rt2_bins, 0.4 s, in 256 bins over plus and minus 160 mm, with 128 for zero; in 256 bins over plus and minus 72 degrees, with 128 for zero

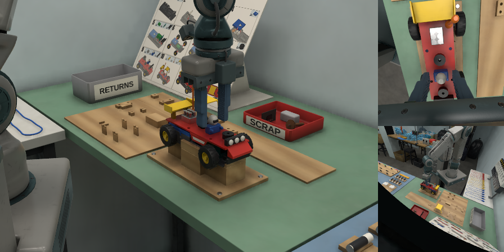R 143 -402 112, 0 0 -100, 51 -86 0, 40. Base. Camera -752 -260 476, 92 -10 -39, -11 -99 -1

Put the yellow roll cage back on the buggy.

0 184 149 151 128 128 128 126 128 128 128
